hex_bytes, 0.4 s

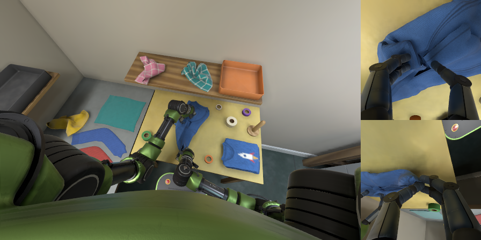R 8 827 199, -20 91 37, -61 19 -77, 0, tips 0 -1 141, 12 6 145, -12 4 143. L 45 837 438, 0 100 6, 90 -2 43, 41, tips 0 29 146, 12 -28 147, -12 -29 147. Base. Camera 876, 0 89 46, 100 0 0

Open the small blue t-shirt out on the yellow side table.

800800800800800800FFF8008008008008008008008008008047E58248BE7F97FCC5480078D7E380085D7E980085D7E9800800800
